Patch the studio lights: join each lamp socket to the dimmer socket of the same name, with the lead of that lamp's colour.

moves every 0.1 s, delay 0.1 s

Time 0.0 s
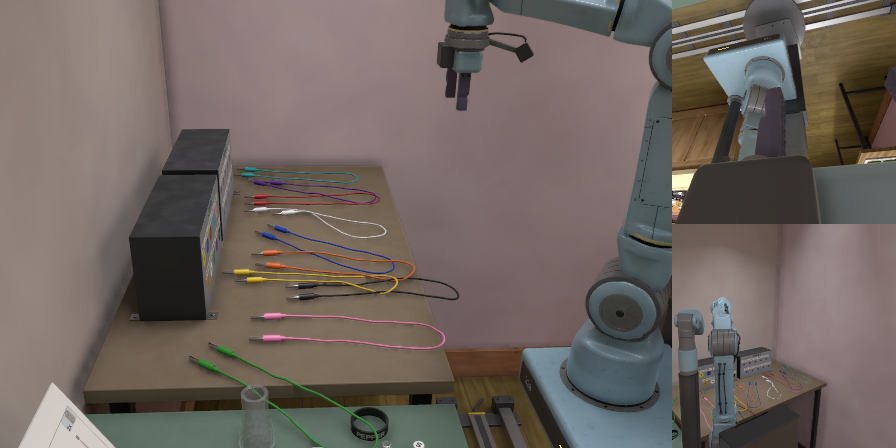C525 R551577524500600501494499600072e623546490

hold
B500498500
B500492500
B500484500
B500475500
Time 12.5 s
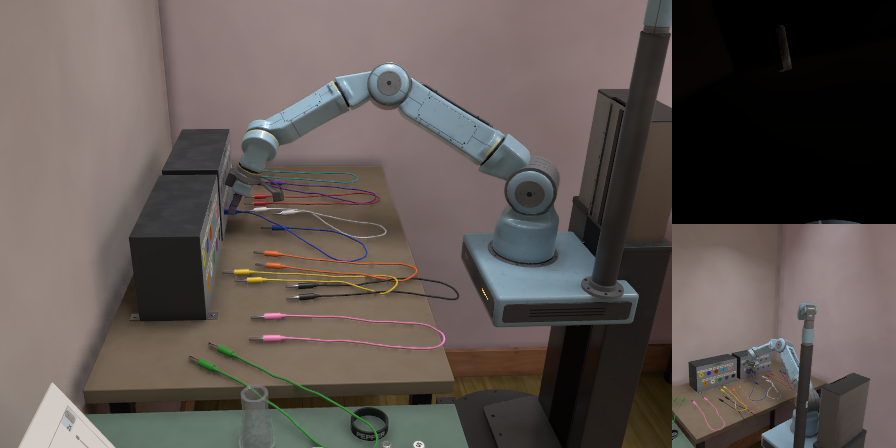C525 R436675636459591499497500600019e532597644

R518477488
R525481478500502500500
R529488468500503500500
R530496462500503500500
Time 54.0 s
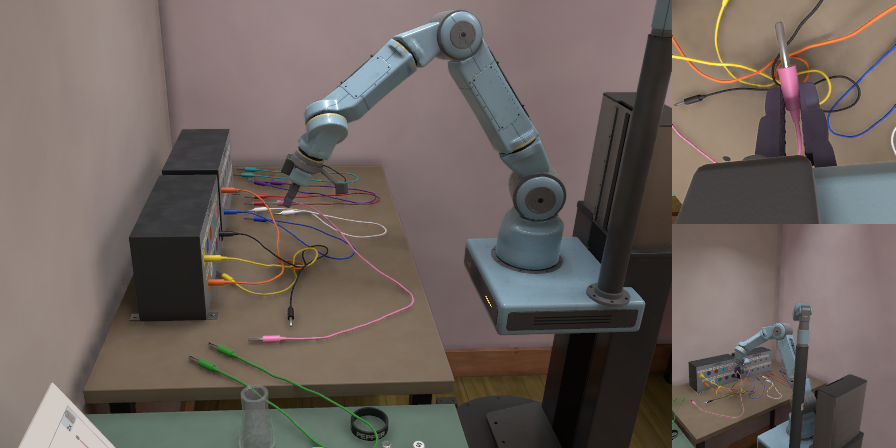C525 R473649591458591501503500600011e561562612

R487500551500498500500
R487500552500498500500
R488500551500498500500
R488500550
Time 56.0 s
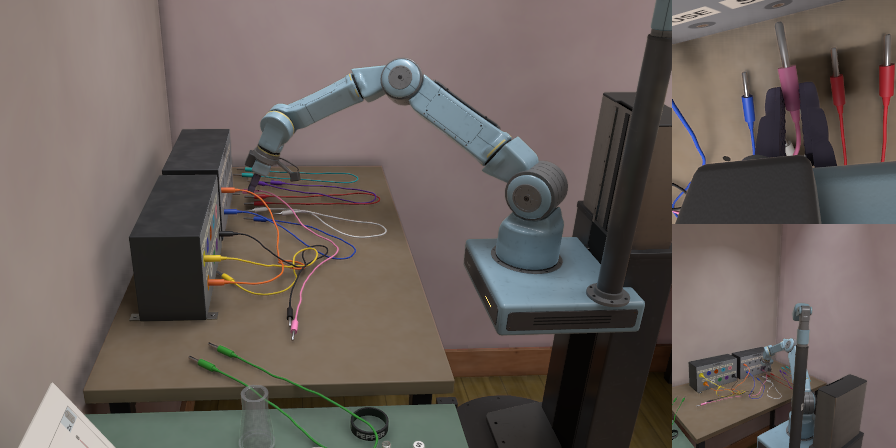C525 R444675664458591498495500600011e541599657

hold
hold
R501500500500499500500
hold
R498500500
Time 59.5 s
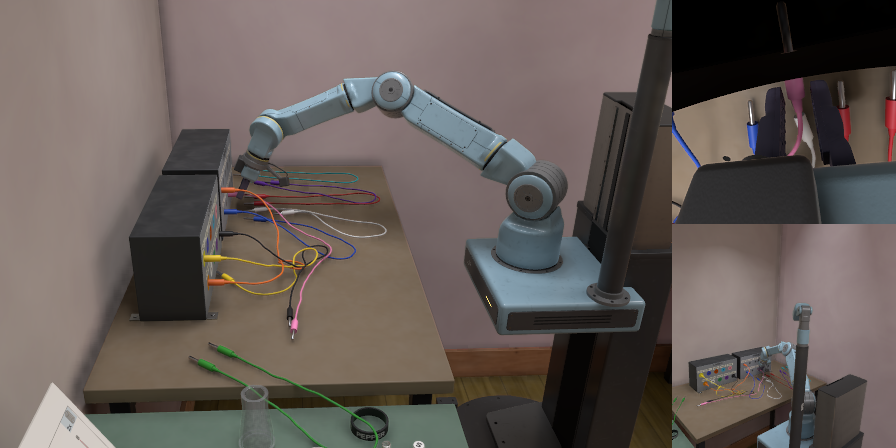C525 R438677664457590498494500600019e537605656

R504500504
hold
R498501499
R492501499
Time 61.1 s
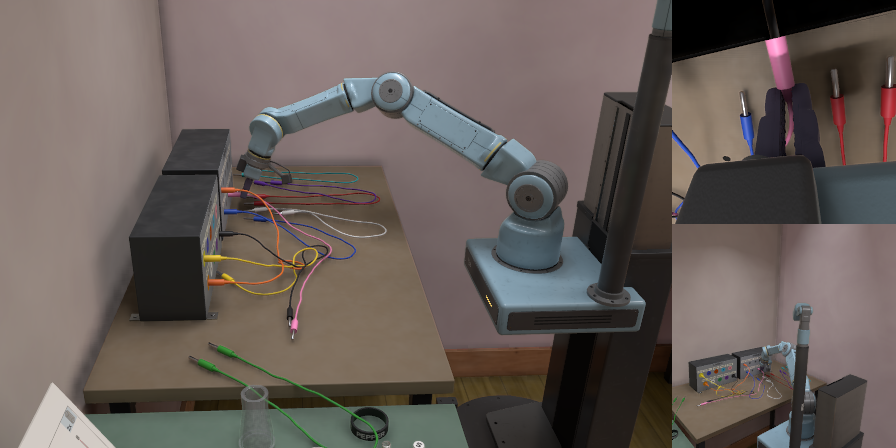C525 R440677665463593498496501600006e536606655

R496503500
R495503500
hold
hold
R499493499
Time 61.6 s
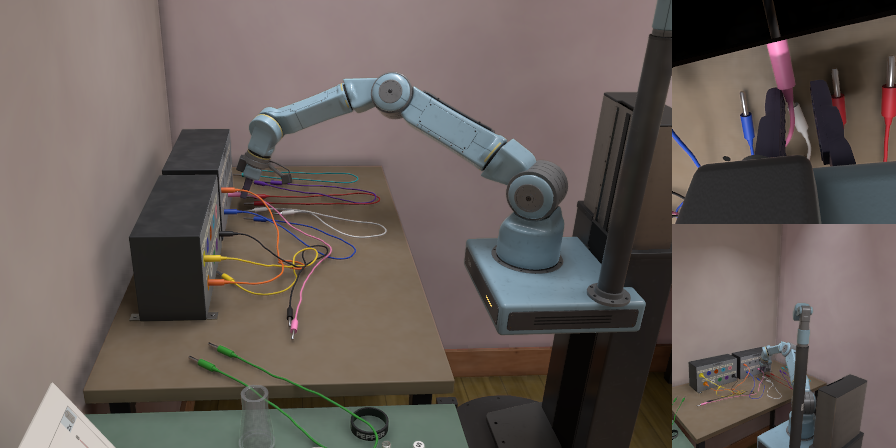C525 R440677665463593497496501600019e536606655

R504484500
R513475511500501502500
R521477524500503501500
R524486538500505501500
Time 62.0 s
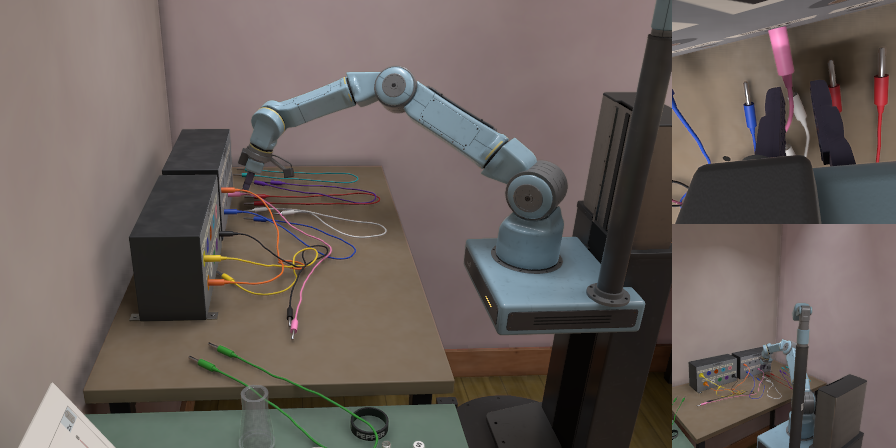C525 R442671666462593498496501600019e539601656

R523496544500506502500
R524500548501506502500
R523500547501506501500
R523500547500506501500
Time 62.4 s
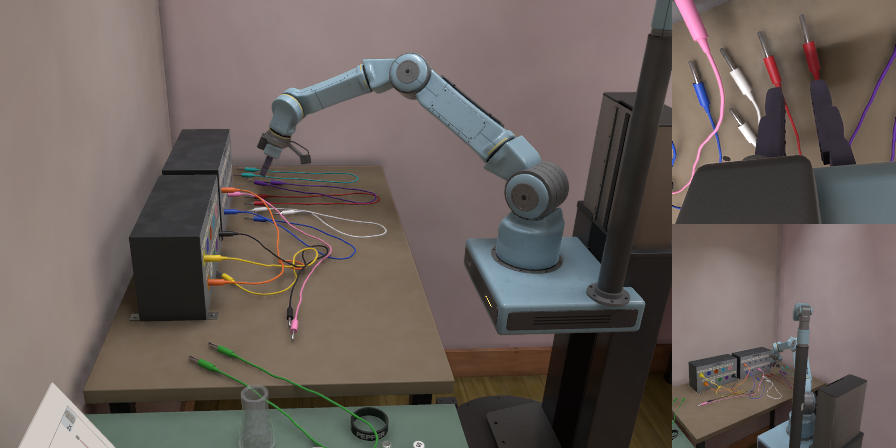C525 R454668687460592502506500600019e550595667

R523501548500506502500
R519506545501505502500e516507522
R513512538501505502500
R505517526
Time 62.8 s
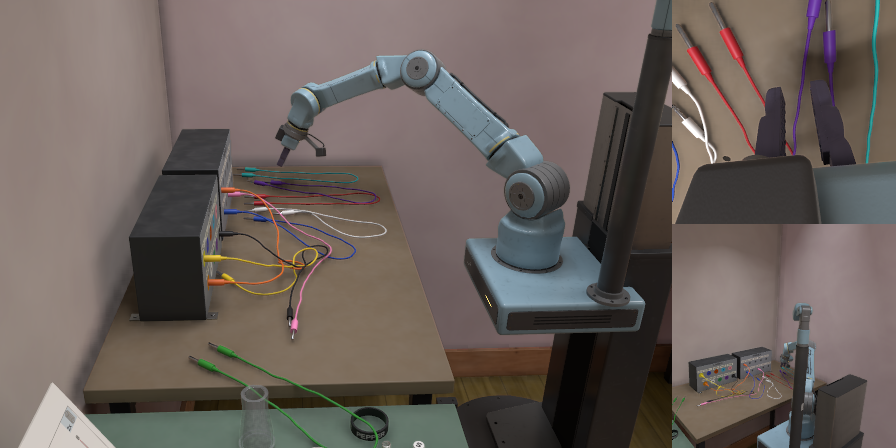C525 R463668705458591506513500599019e556596674

R497516511500501500500
R496511503
hold
hold
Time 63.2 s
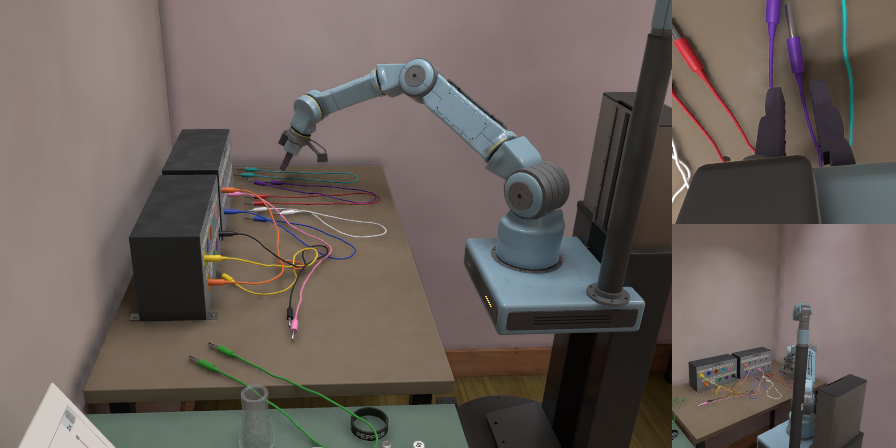C525 R463675712458590507516500599019e556602677

hold
R497509501
R494517501
R491523501
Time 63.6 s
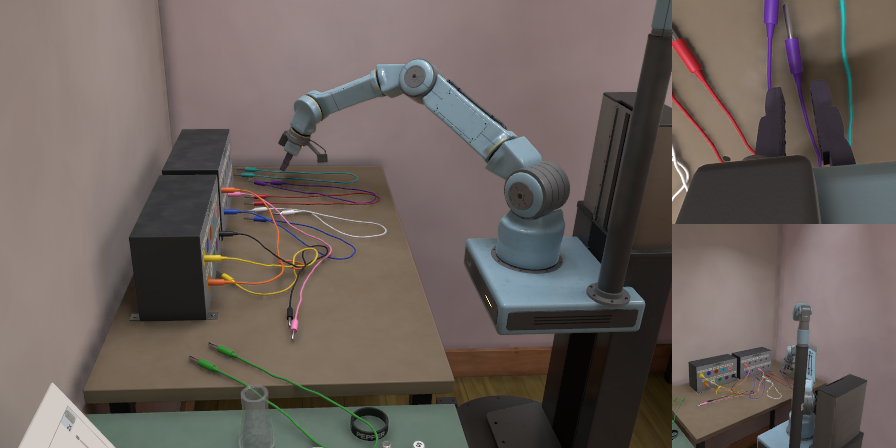C525 R463676712458590507516500599019e555603677

R490523501
R491520501
R493515502500500500480
R497507502
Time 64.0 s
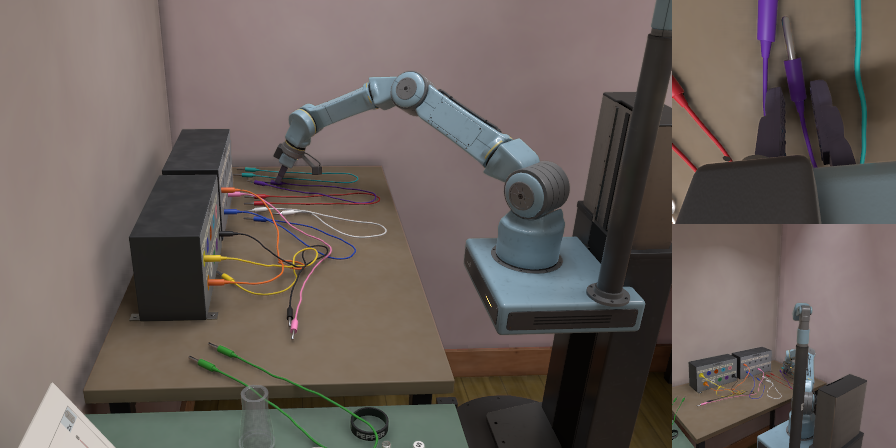C525 R459686713458590507516500599019e550612678

R499502503
hold
hold
R500500500
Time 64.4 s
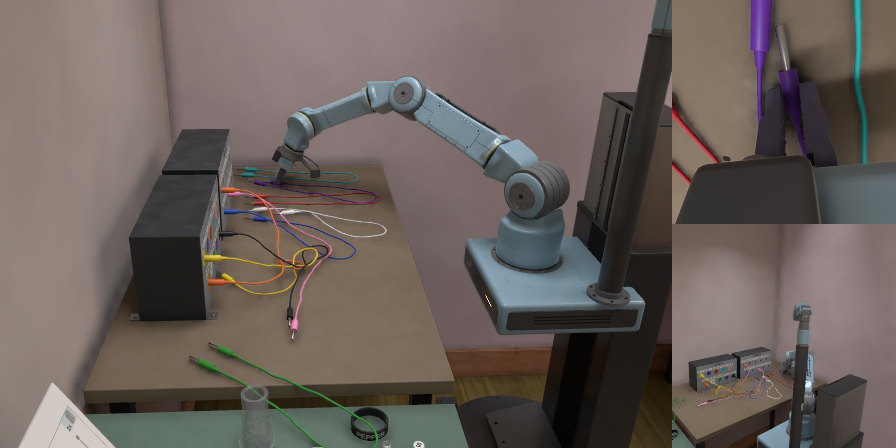C525 R458688714458590507516500599012e550613678

hold
hold
R505490499
R510478498
R516465497
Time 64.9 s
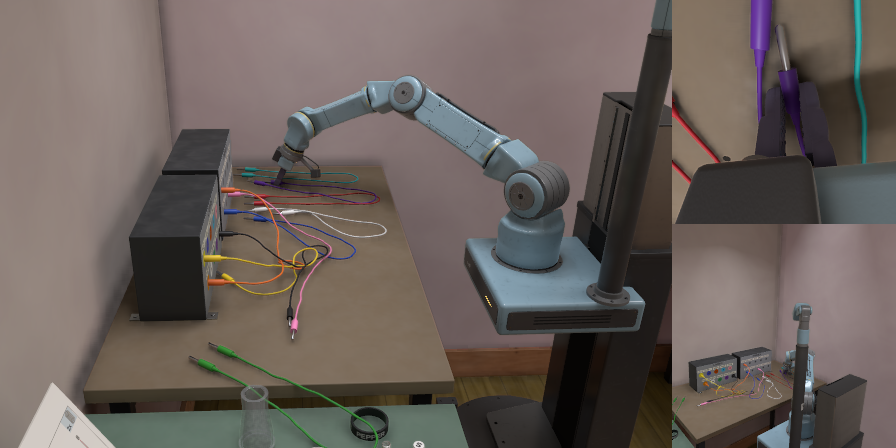C525 R459686713458590507516500599011e550612678

R518460493
R512462479500498500500
R503472463500496500500
R493487452500495499500e499480482
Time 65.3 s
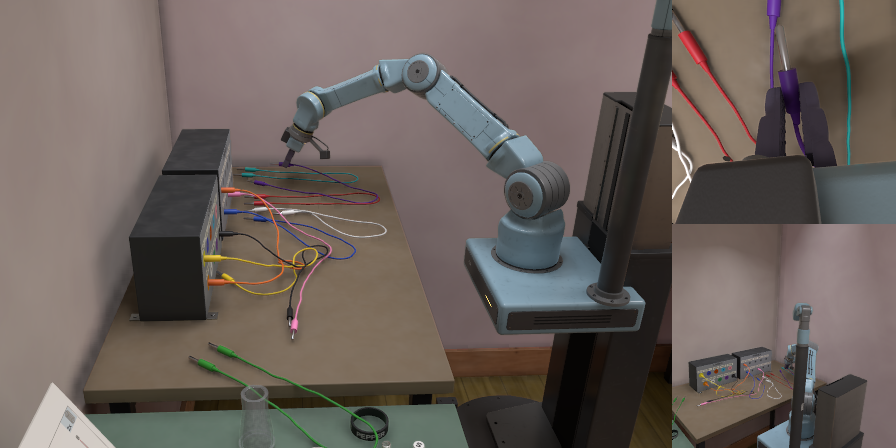C525 R465669707457590506514500599011e558594673

R487496450500495499500
R484500448500495500500
R484500448500495500500
R484500447500495500500
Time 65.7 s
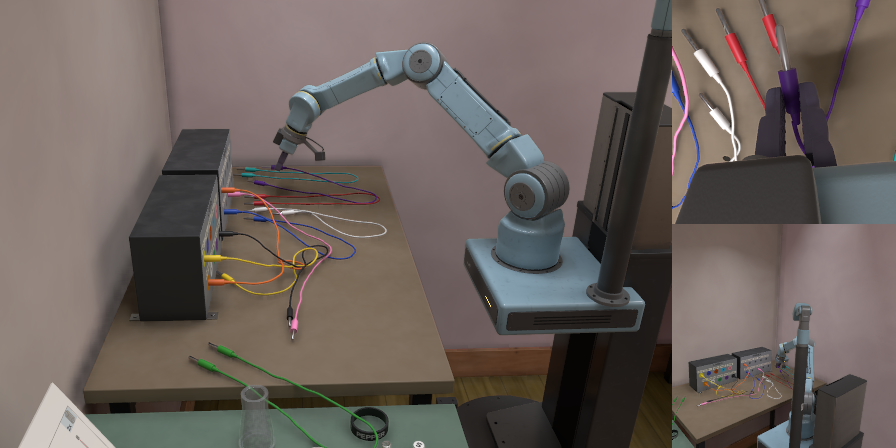C525 R460667688457590504508499600011e555590667

R484500449500495500500
R485500449500495499500
R484502450500495499500
R483510458500496500500
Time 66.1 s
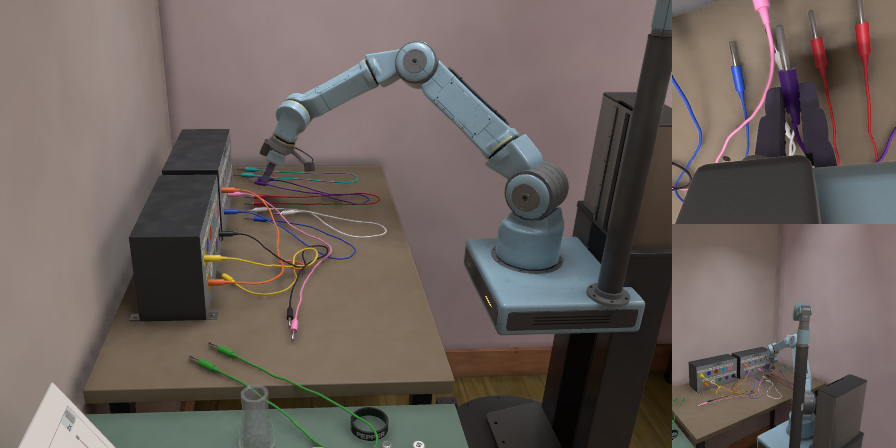C525 R453667665458591501500499600011e549588656

R482519469500497500500
R485522483
R489519493
R495511499
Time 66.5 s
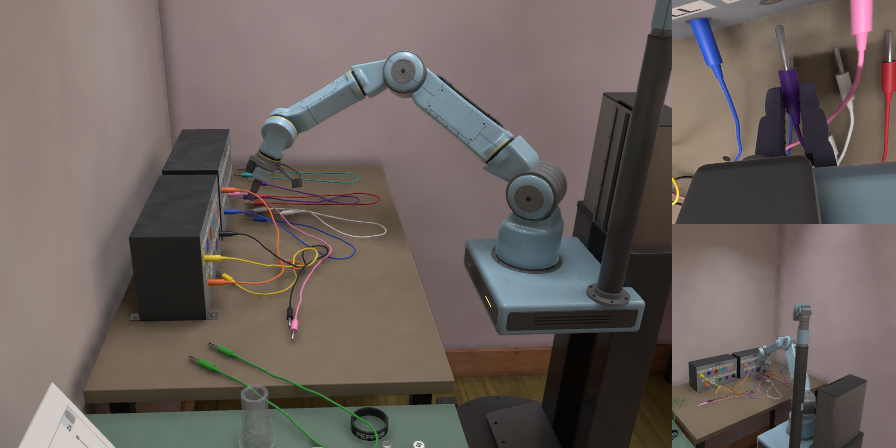C525 R445674651458591499495499600011e541592649

hold
hold
hold
hold
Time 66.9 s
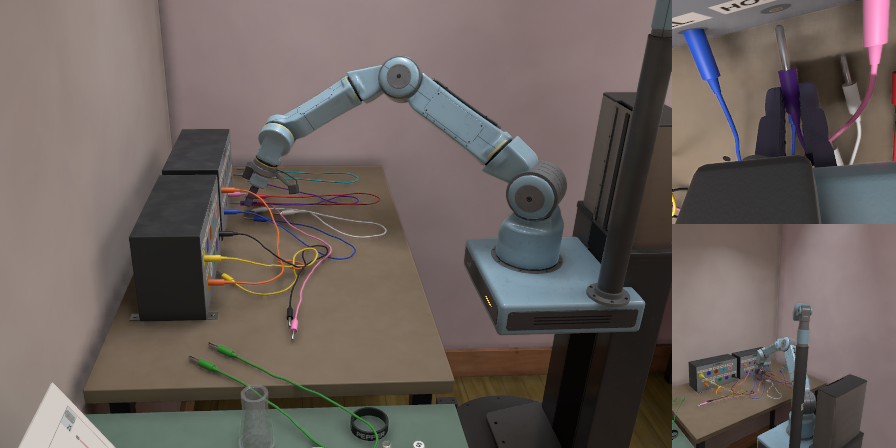C525 R444676650458591499495499600011e539594649

hold
R500500501
hold
R501500501
hold
R500499500
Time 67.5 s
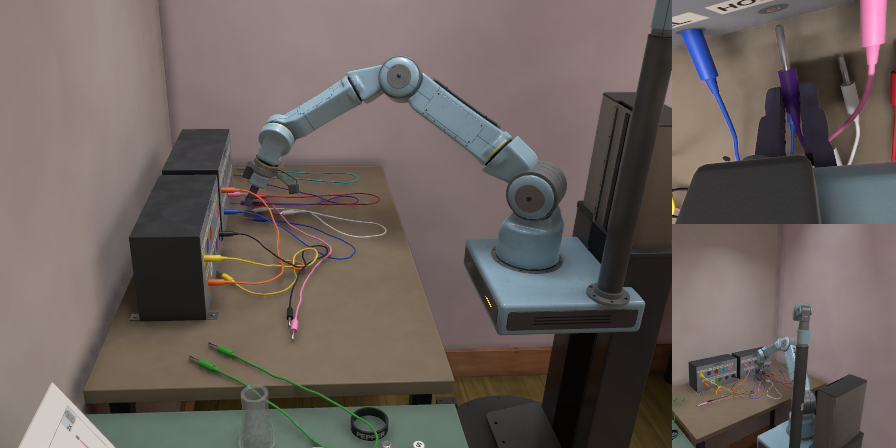C525 R444676651458591499495499600011e539594649

hold
R498500500
R494500499
R492500499
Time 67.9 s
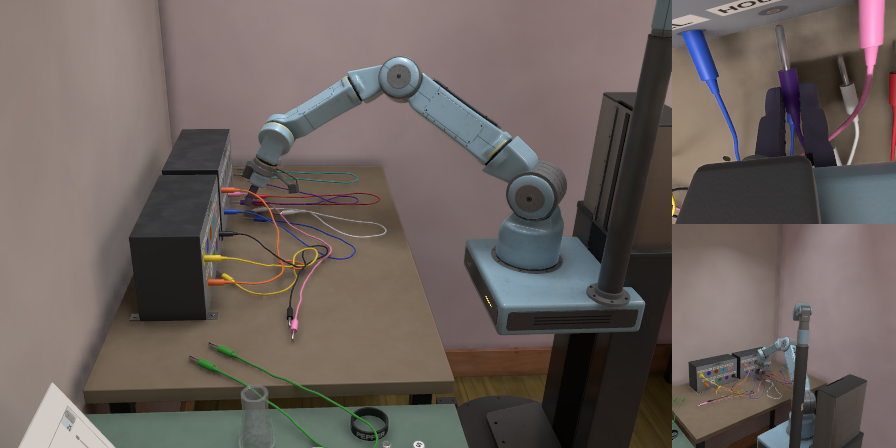C525 R444676651458591499495499600011e539595649

R491500499
R489500499
R486500499
R485500499
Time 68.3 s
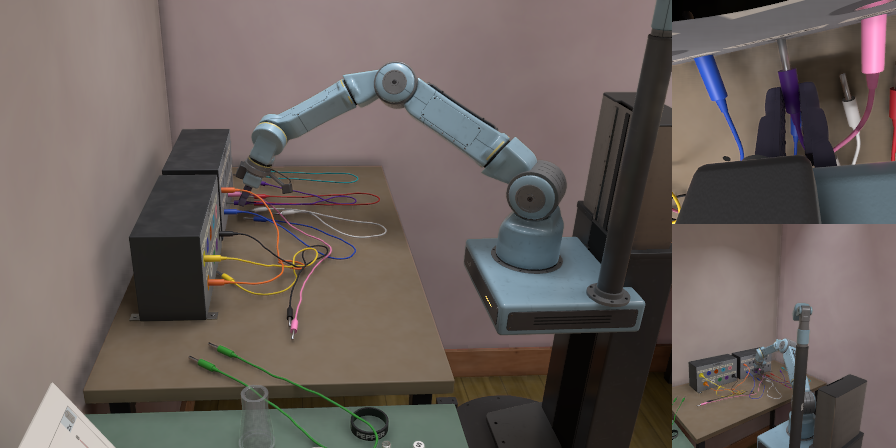C525 R439676650458591499495499600011e537598648

R483500499
R483500499500499501500
R483500499
R487500499
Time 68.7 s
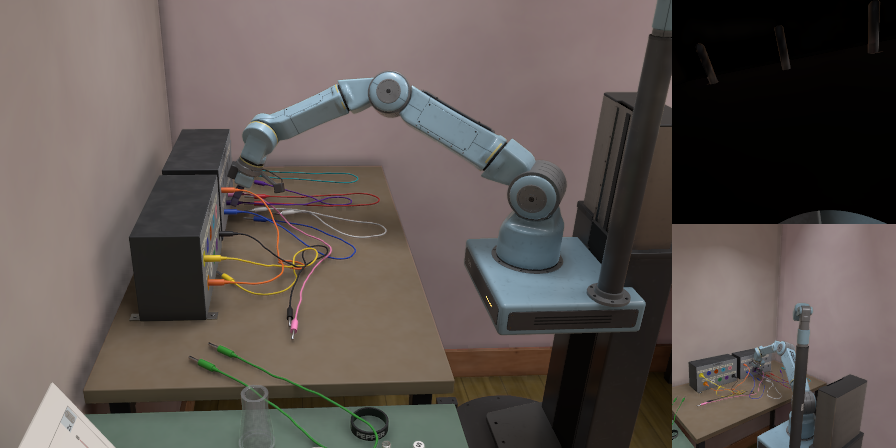C525 R435676650460592498495500600011e532604646

hold
hold
R494500500e502500505
R499500500500500503510
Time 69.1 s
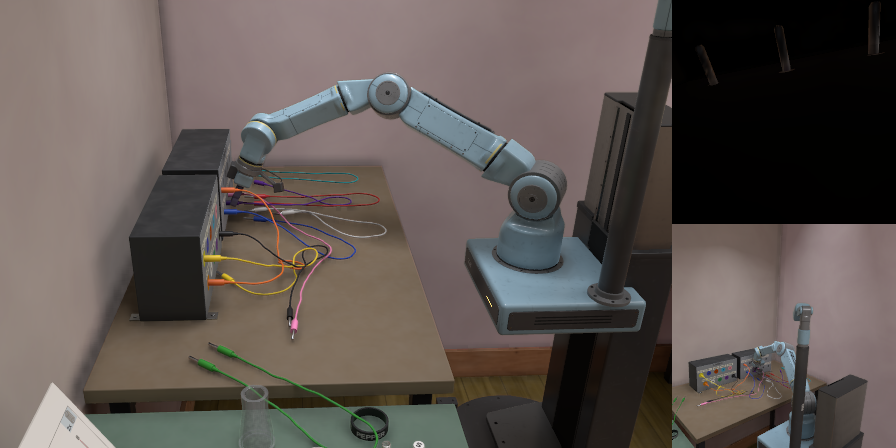C525 R435676650460592498495500600011e532604646

R500500500500500503508
hold
R499499500
hold
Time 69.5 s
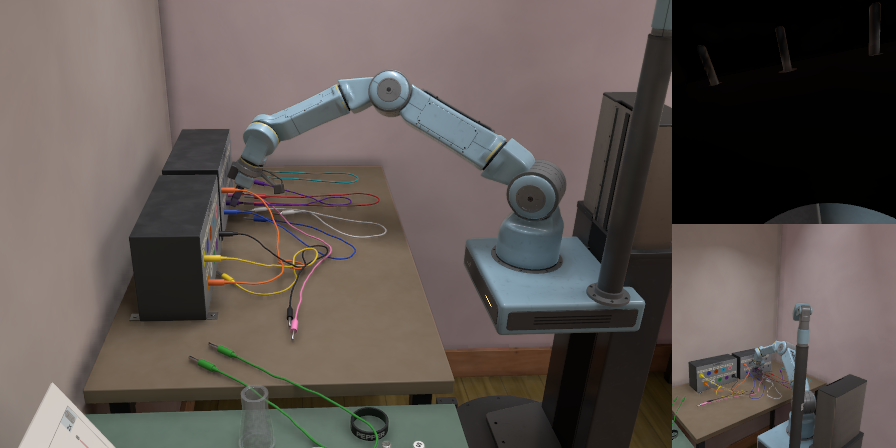C525 R435676650458591498495500600019e533603648

hold
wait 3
R505491499
R510479499
R516466499
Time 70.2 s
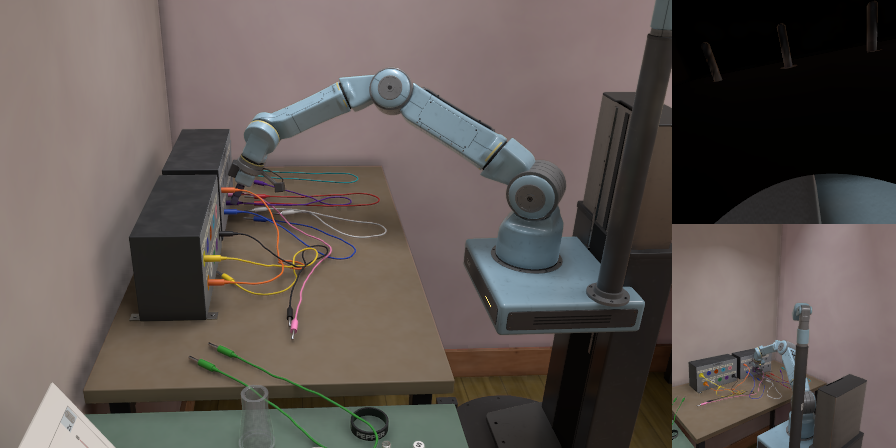C525 R436673650458591498495500600019e534601648

R520459500
R522454500
R521455496
R516469479500505499500
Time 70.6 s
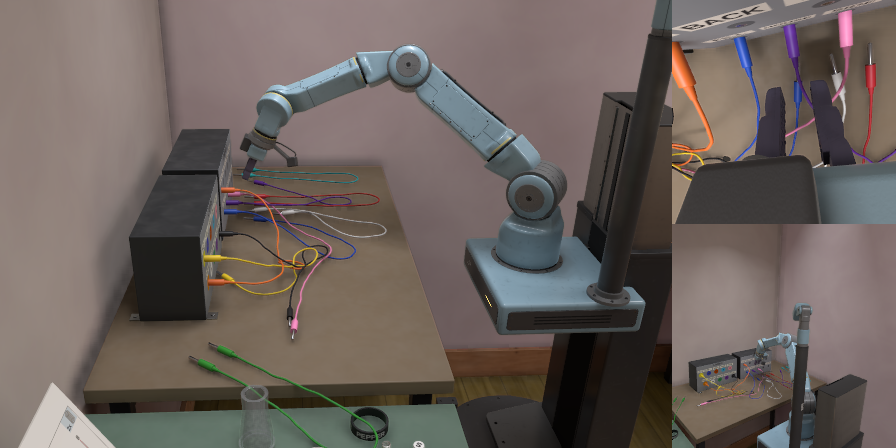C525 R445655650457590498495500600019e543588647

R510485461500510500500
R506496449500512500500
R505499449500512500500
R505500448500512500500e498491462
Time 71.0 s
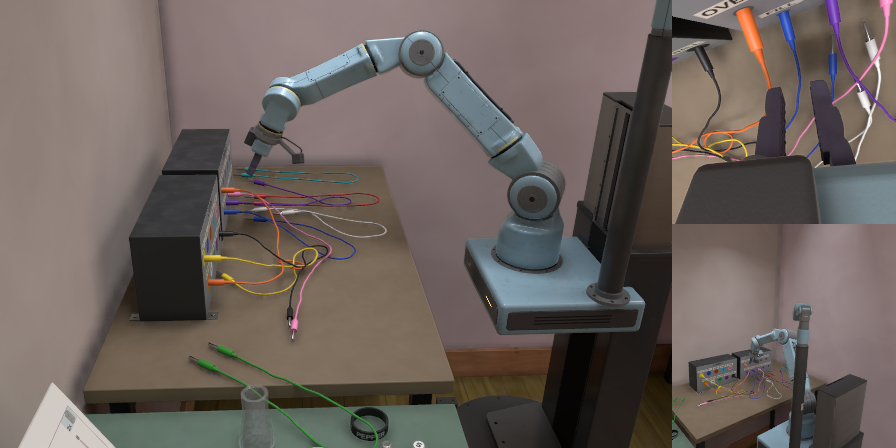C525 R449649629457590505512500599019e548576631

R505501448500512499500
R505500448500512500500
R505500448500512500500
R505500448500512500500
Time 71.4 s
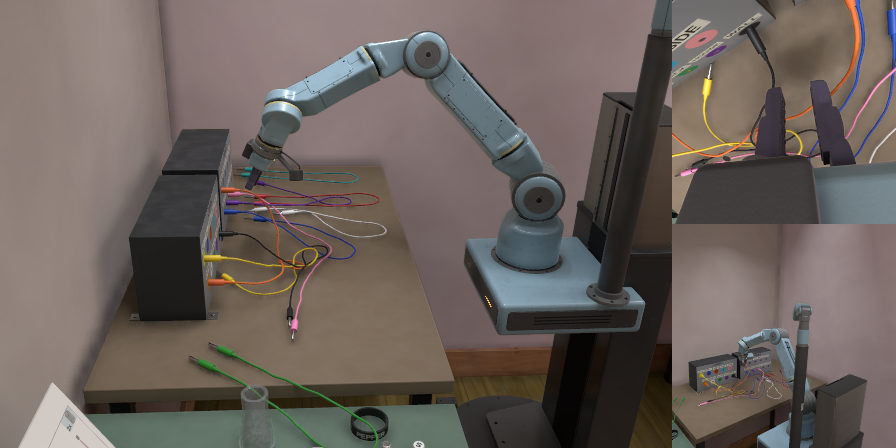C525 R451649609459590512527500596019e547574619

R505500448500512500500
R505500448500512500500
R505500448500512500500
R505501448501512500500
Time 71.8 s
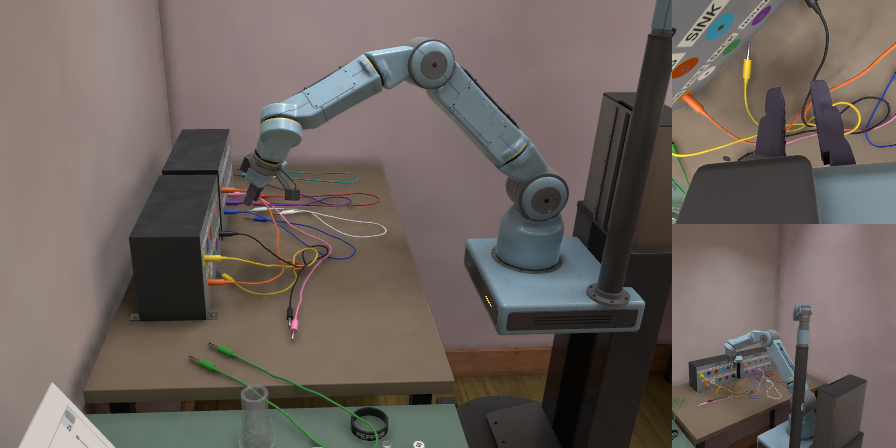C525 R453649587462590519544500590019e546574601

R504502448501512500500e494514465
R502506453500512500500
R499513462500511500500
R493525480500507500500
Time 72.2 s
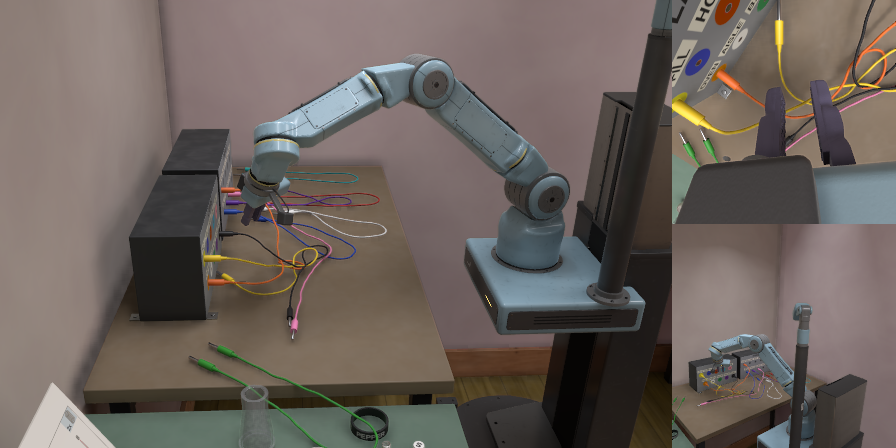C525 R454652564466590527562500579019e543583582

R488536498
R486541509
R486538511
R489530509
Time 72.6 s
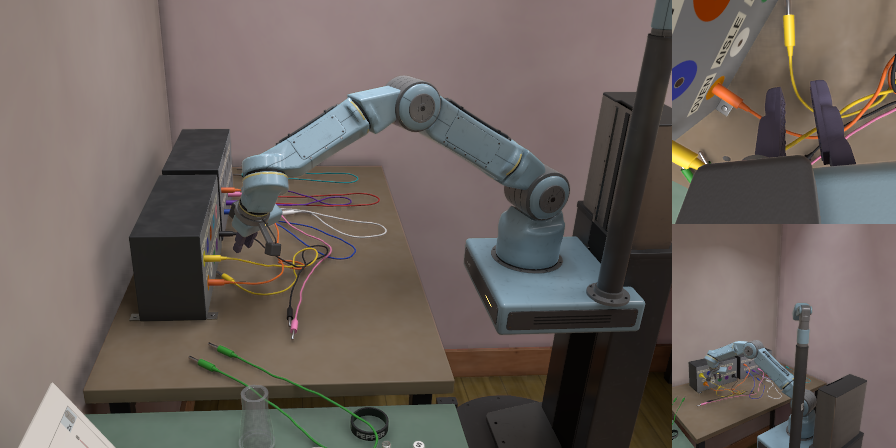C525 R449666564467590527564500577019e537590581

R492522507
R496511504
hold
hold
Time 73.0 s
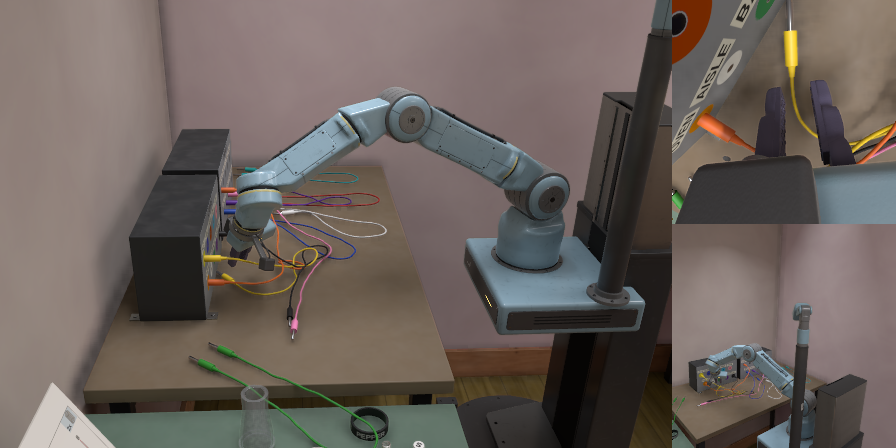C525 R446674567467590527563500577019e533596581

hold
R497506500500505500500
R493513501500510500500
R490523504500510499500
R490527508500507500500
